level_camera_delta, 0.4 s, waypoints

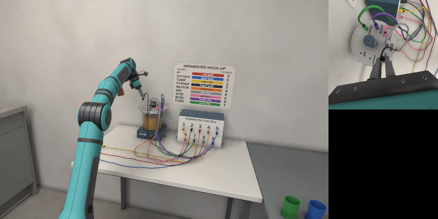R -133 342 1384, 41 90 11, 22 2 -98, 12. Camera 652, 1 30 95, 100 -4 0

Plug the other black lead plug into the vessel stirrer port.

R557490556502503469489
